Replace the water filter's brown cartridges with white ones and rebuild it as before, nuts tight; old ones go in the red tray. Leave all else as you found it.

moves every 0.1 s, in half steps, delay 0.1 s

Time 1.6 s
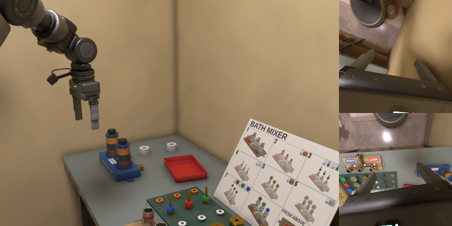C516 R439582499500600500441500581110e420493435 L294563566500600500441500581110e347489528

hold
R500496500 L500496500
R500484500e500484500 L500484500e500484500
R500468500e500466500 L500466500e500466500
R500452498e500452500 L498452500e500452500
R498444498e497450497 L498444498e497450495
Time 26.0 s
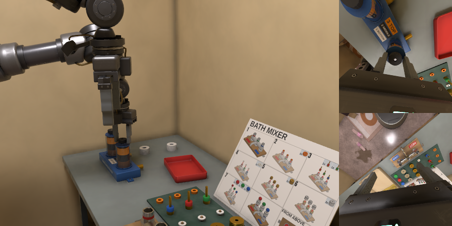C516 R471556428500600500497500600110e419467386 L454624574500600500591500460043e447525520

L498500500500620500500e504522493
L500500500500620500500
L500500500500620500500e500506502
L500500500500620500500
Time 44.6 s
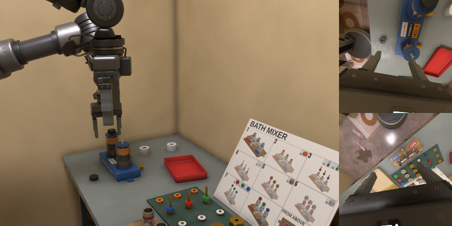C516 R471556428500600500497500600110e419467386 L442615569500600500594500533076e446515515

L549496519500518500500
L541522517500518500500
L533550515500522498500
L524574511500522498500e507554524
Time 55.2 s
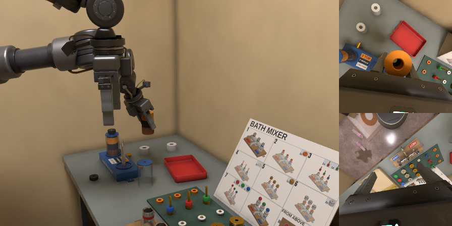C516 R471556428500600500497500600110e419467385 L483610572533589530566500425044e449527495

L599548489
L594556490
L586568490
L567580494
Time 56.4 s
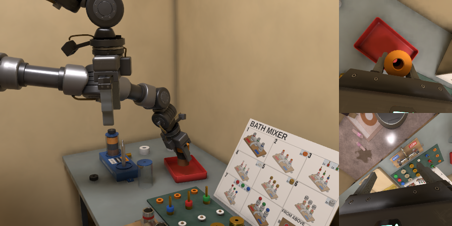C516 R471556428500600500497500600110e419467385 L514640569534589530566500425044e449553510

L499514496
L499528494
L497546495
L498552500
L498546500
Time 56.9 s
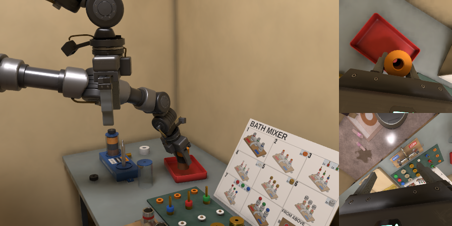C516 R471556428500600500497500600110e419467386 L514645568534589530566500425044e448556511

L500530500
L500514500
hold
hold
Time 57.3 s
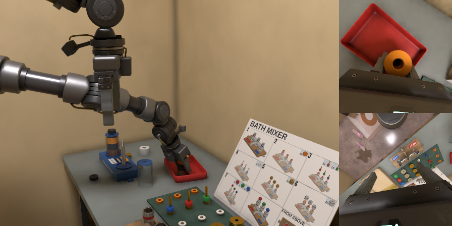C516 R471556428500600500497500600110e419467386 L514652568534589530566500425044e447561513

hold
hold
L500500500500500500514
hold
hold
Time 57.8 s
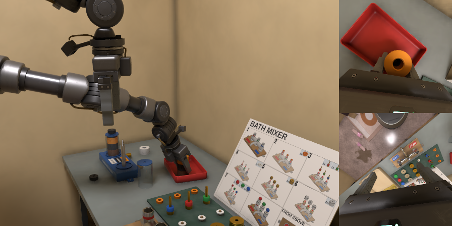C516 R471556428500600500497500600110e419467386 L514652568534589530566500425044e447561513

hold
hold
hold
L500492500
L500480500
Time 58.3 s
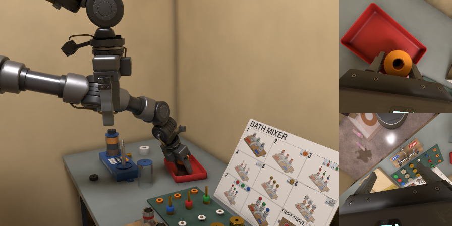C516 R471556428500600500497500600110e419467386 L514652568534589530566500425058e447561513

L500470498
L498466498
L498472498
hold
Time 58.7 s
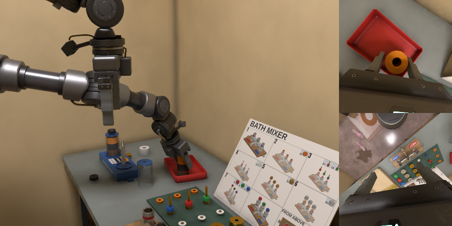C516 R471556428500600500497500600110e419467386 L514647568534589530566500425058e448558511

hold
hold
L500500502500500500481
hold
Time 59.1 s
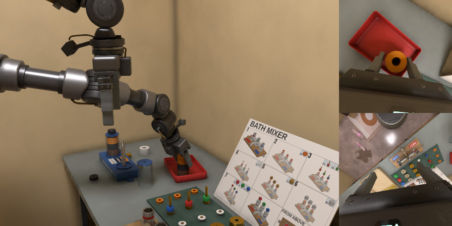C516 R471556428500600500497500600110e419467386 L514646568534589530566500425058e448556510

hold
hold
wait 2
L500492500
L498476500
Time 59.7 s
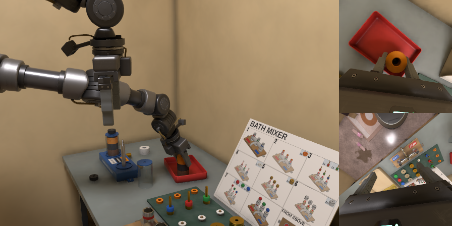C516 R471556428500600500497500600110e419467386 L514646568534589530566500425044e448556510

L494464509
L484458525
L467468550
L453486574
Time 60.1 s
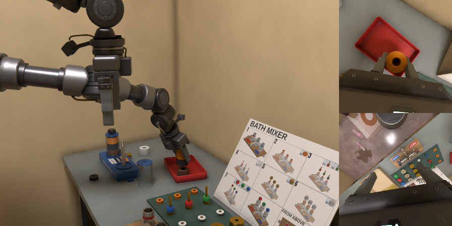C516 R471556428500600500497500600110e419467386 L513640570534589530566500425044e449552509

L441500592e494496554
L438506599e491500568
L438506599
L438506597
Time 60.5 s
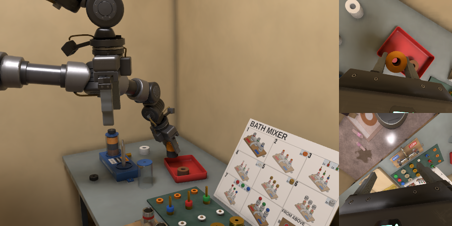C516 R471556428500600500497500600110e419467385 L502639587534589530566500425044e448551519

L439504593
L444502590
L453504576
L466504554
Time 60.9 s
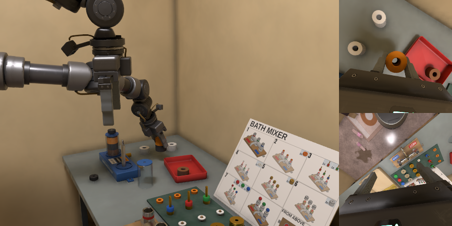C516 R471556428500600500497500600110e419467385 L490640606534589530566500425044e444553533

L479502530
hold
hold
hold
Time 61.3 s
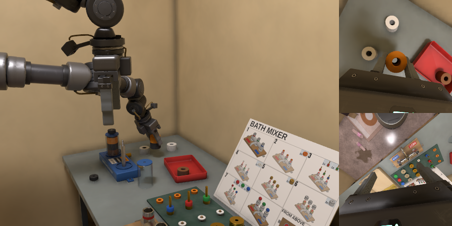C516 R471556428500600500497500600110e419467385 L485641614534589530566500425044e441554540

L500498500
hold
L498498502
L492498510
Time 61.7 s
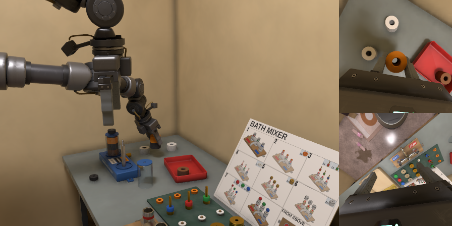C516 R471556428500600500497500600110e419467385 L485640614534589530566500425044e441554540

L481496522
L462496543
L448494560
L445496566
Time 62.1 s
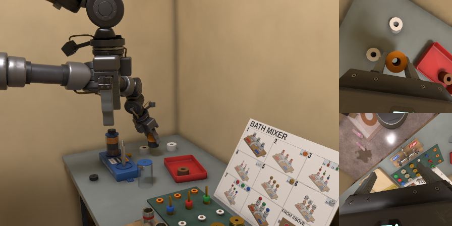C516 R471556427500600500497500600110e419467386 L482640618534589530566500425044e439554544

L453502557
L467518538
L484534519
L497536505
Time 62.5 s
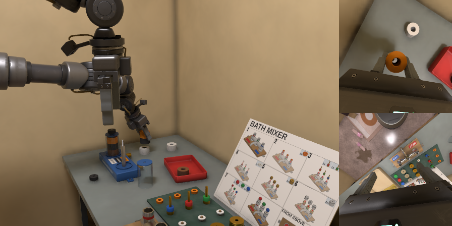C516 R471555428500600500497500600110e419467385 L472641630534589530566500425044e433556554

L500528500
L498514500
L498504500
hold
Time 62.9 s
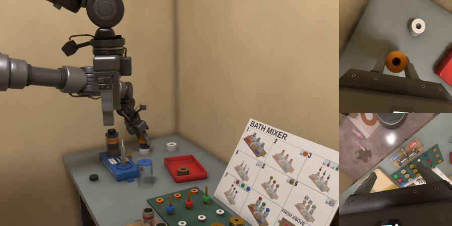C516 R471556428500600500497500600110e419467385 L472647630534589530566500425044e431560555

hold
hold
L500500500500500500514
hold
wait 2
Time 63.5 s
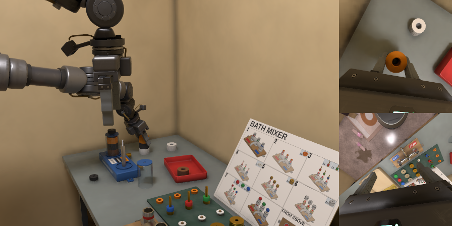C516 R471556428500600500497500600110e419467386 L471647630534589530566500425049e431560555

L500500500
hold
L500506500
L500518500
L500530500
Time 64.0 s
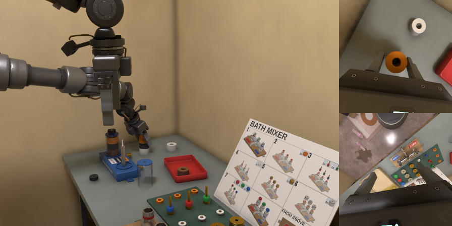C516 R471556428500600500497500600110e419467386 L471647630534589530566500425058e430560556

L500534498
L500526500
hold
L498502500
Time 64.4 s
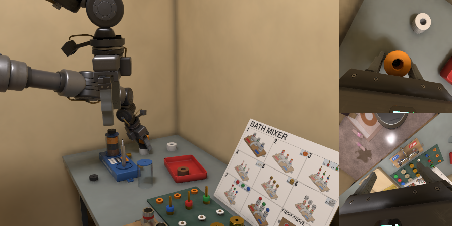C516 R471556428500600500497500600110e419467385 L472653630534589530566500425058e428565557

hold
hold
L500498500500500500480
hold
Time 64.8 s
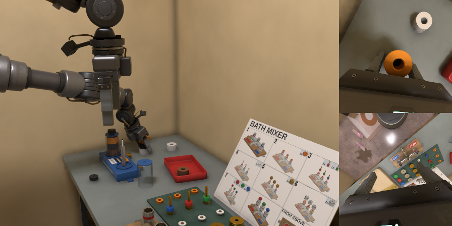C516 R471556428500600500497500600110e419467385 L471654630534589530566500425058e428565557

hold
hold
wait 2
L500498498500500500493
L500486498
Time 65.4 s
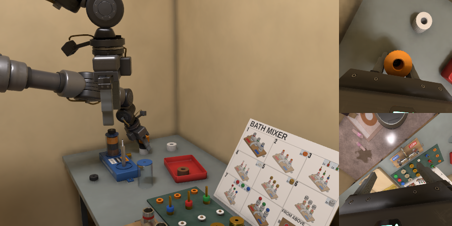C516 R471556428500600500497500600110e419467386 L471654630534589530566500425045e428565557

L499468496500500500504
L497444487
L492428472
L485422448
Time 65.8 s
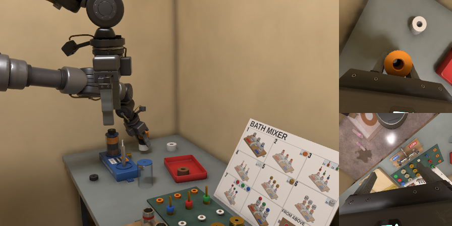C516 R471556428500600500497500600110e419467386 L471646629534589530566500425045e431561554

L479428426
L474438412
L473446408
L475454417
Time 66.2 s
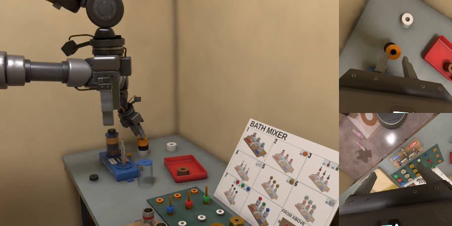C516 R471556428500600500497500600110e419467386 L467632614534589530566500425039e442550538

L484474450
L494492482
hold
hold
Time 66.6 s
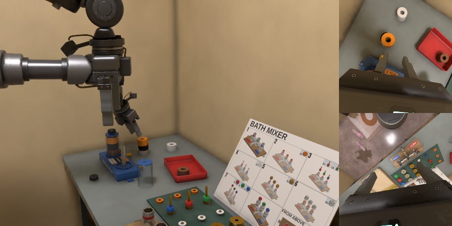C516 R471556427500600500497500600110e419467386 L464627606534589530566500425039e446545527

L501500504500496500523
L502498509500490500500
L506500518500482500500
L509502526500476500500
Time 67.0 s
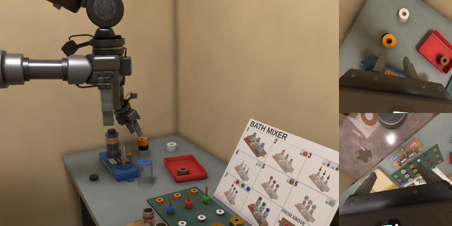C516 R471556428500600500497500600110e419467386 L464628607533589532570500428051e446545527

L511504535500470500500
L512504539500466500500
L512502539500464500500
L512500537500466500500
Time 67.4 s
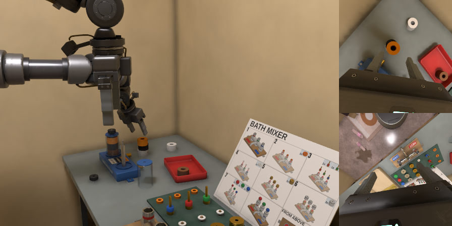C516 R471556428500600500497500600110e419467385 L467628614525589537583500445062e446545530

L511500533500468500500
L510502531502470500500
L507502524502478500500
L505502515500486500500
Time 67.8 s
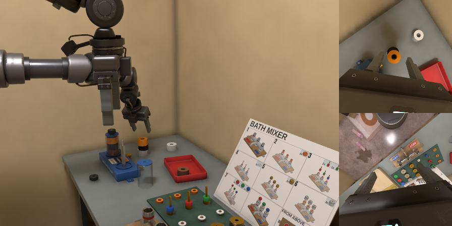C516 R471556428500600500497500600110e419467385 L469629621516589542593500464062e444545535

L503500507500494500500
hold
L498498500
hold
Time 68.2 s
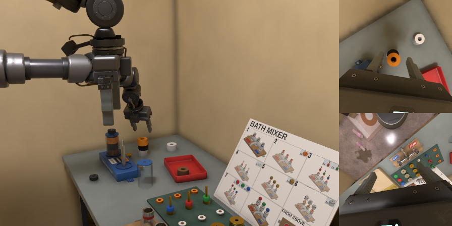C516 R471556428500600500497500600110e419467385 L470629623514589543595500468062e443545537

hold
L500512500
L500526500
L498542498
L498548498
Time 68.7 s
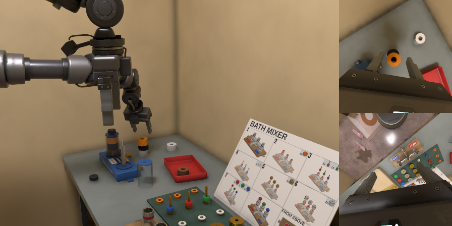C516 R471556428500600500497500600110e419467386 L469631623514589543595500468062e443547537

L498540498
L500528500
L500512500500498498500
hold
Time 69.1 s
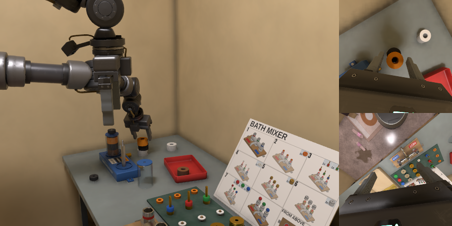C516 R471556428500600500497500600110e419467385 L469639622514589543595500468062e442553538

L500498498500500500500
L500500498
L500500500500500500478
hold
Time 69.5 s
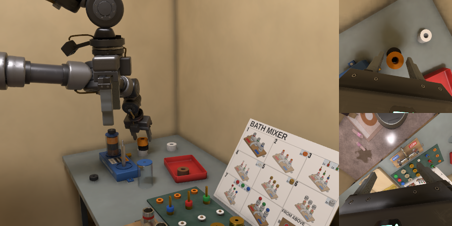C516 R471556428500600500497500600110e419467385 L469640622514589543595500469062e442553538

hold
hold
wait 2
L500498500500500500494
L500496502
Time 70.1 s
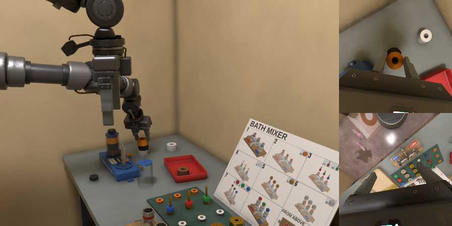C516 R471556428500600500497500600110e419467386 L469640622514589543595500469045e442553538

L501494506500496500500
L501494513500490500500
L501496516500488500500
L499500516500490500500
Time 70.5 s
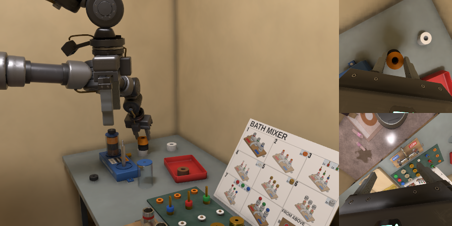C516 R471556428500600500497500600110e419467386 L470639624512589544596500473045e441552539

L500500510500494500500
hold
L500498502
hold
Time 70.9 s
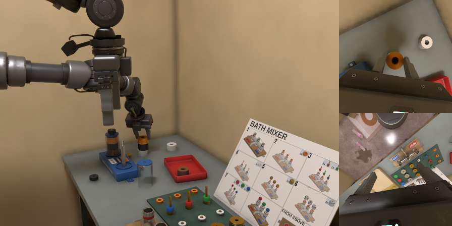C516 R471556428500600500497500600110e419467385 L470639626511589544597500477045e440553542

hold
L500504500
L500506500
hold
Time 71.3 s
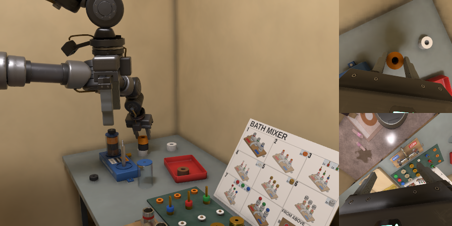C516 R471556428500600500497500600110e419467385 L470640626511589544597500477045e440553543

L500500498500500500519
hold
hold
L498500500
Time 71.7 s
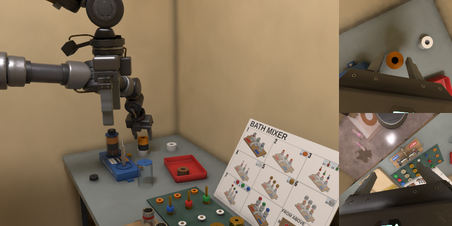C516 R471556428500600500497500600110e419467386 L470640626511589544597500477064e440553543

L498502500
L496514501
L491530502
L491550502
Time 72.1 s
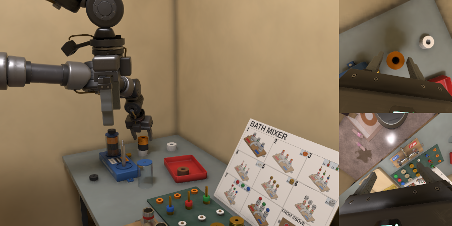C516 R471556428500600500497500600110e419467386 L469642626511589544597500477064e439554543

L498562502
L500554500
L500536500
L498516498
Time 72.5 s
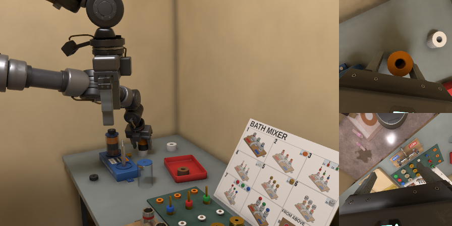C516 R471556428500600500497500600110e419467385 L468652627510589544597500477064e436562545

L500504498
hold
hold
hold
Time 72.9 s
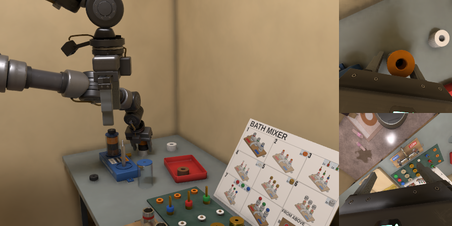C516 R471556428500600500497500600110e419467385 L468654626511589544597500477064e436563546

L500500500500500500474
hold
hold
hold
hold
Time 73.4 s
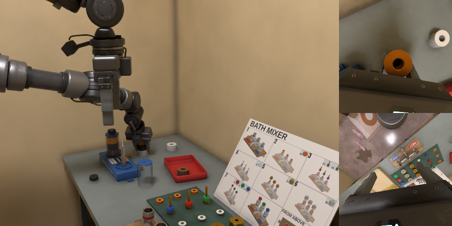C516 R471556428500600500497500600110e419467386 L468654626511589544597500477045e436563546

hold
L498492500500500500492
L500482500
L500472500
L500468498
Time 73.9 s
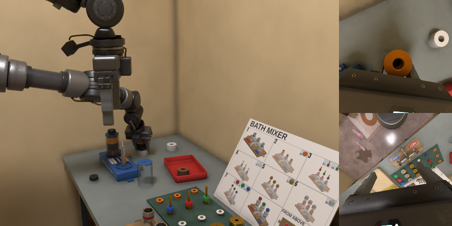C516 R471556428500600500497500600110e419467386 L468652627511589544597500477045e436562545

L498472498
hold
hold
hold
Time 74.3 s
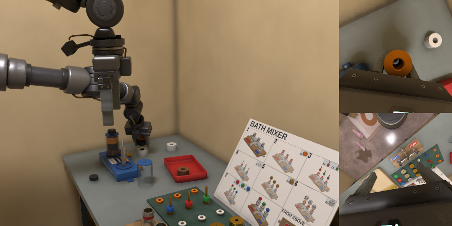C516 R471556428500600500497500600110e419467386 L468647626511589544597500477045e438559544

hold
L500504500
L500508500
L500510500
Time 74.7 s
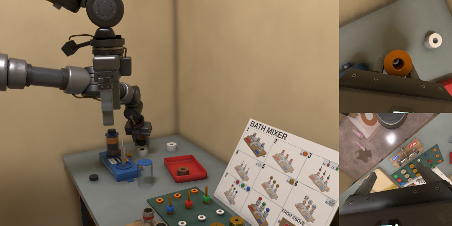C516 R471556428500600500497500600110e419467386 L468648626511589544597500477045e438559544

L500510500
L500512500
L500512500
L498512500
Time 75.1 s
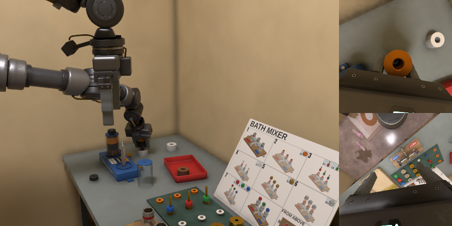C516 R471556428500600500497500600110e419467385 L468650626511589544597500477045e437561545

L500498500
L500498498
hold
hold
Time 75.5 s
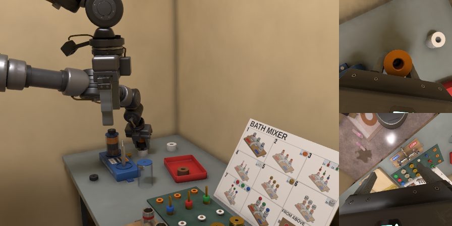C516 R471556428500600500497500600110e419467385 L468651626511589544597500477045e437561545

hold
hold
hold
hold
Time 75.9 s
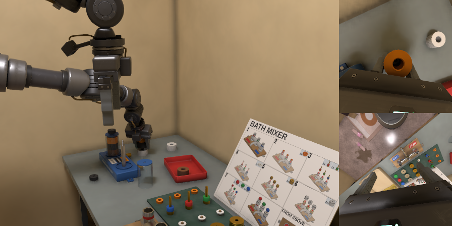C516 R471556428500600500497500600110e419467386 L468651626511589544597500477045e437561545

L498500500
L498502500
hold
L498506500
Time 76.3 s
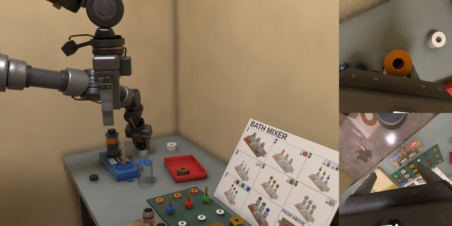C516 R471556428500600500497500600110e419467386 L468651626511589544597500477045e437561545

L500508500
L500500500500500500500
hold
hold
